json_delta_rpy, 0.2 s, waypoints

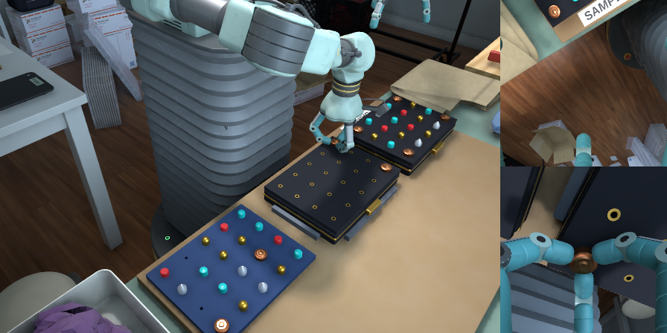R 395 38 63, 0 0 -100, 1 -100 0, 20, tips 0 -18 132, 15 8 132, -16 9 132. L 343 296 304, 0 0 -100, 0 -100 0, 142, tips 0 82 147, 71 -41 147, -71 -41 147. Base. Camera 796 -679 661, -53 55 -64, 72 70 1

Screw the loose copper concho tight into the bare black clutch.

{"right": {"position": {"x": -0.9, "y": 0.4, "z": 0.6}, "rotation": {"roll": -0.2, "pitch": 0.1, "yaw": -65.5}, "grip": 0.04, "thumb": {"thumb_x": 0.0, "thumb_y": 7.0, "thumb_z": -4.0}, "index": {"index_x": -11.0, "index_y": -5.0, "index_z": -7.0}, "middle": {"middle_x": 10.0, "middle_y": -6.7, "middle_z": -7.0}}, "left": {"position": {"x": -0.1, "y": -0.3, "z": 0.1}, "rotation": {"roll": 0.1, "pitch": -0.1, "yaw": 0.0}}, "base": {"forward": 0.3, "left": 0.4, "turn_left": 0.1}}
